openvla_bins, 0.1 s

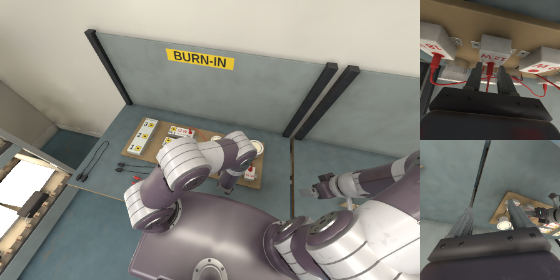R 393 192 632, -9 36 93, -96 23 -18, 76. L 108 137 896, 19 -19 96, -97 -22 14, 35. Base. Camera 896, 0 -54 -84

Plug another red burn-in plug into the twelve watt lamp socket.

120 128 131 127 131 145 141 128 128 127 128 128 128 111 128 128 128
